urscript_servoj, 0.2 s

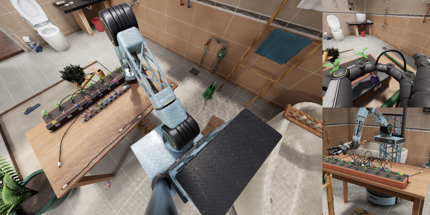R joints 0 51 -3 114 -158 59 -93, 880 -131 112, 89 -37 -27, -39 -92 -2, 0, tips 0 -14 158, 30 106 170, 0 8 159, -30 104 173. Torso joints 497. Base. Camera -7 163 831, 39 -30 -87, -61 -79 0
servoj([0.0070, 0.8815, -0.0500, 1.9957, -2.7536, 1.0342, -1.6176])
rq_move(255)
set_thumb([0.000, -0.014, 0.158])
set_index([0.030, 0.106, 0.170])
set_middle([0.000, 0.008, 0.159])
set_ring([-0.030, 0.104, 0.173])
set_torso([0.497])
set_base([0.000, 0.000, 0.0000])

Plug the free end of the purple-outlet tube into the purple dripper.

servoj([0.0021, 0.8787, -0.0499, 2.0046, -2.7490, 1.0376, -1.6198])
set_thumb([0.000, 0.010, 0.141])
set_index([0.030, 0.097, 0.174])
set_middle([0.000, -0.026, 0.130])
set_ring([-0.030, 0.108, 0.170])
